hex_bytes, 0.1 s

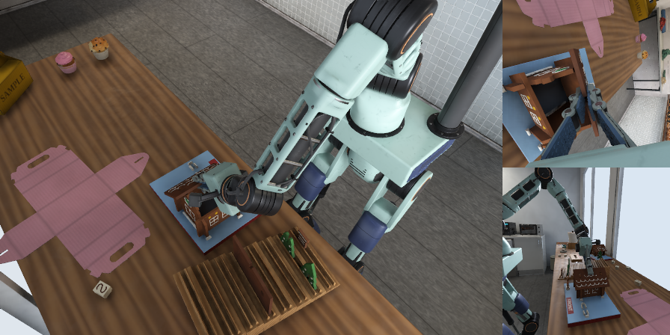R -120 741 543, -48 65 59, -40 -76 50, 6. Base. Camera 1690, 0 78 62, 100 0 0

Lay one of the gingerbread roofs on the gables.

800800800800800800F8B800800800
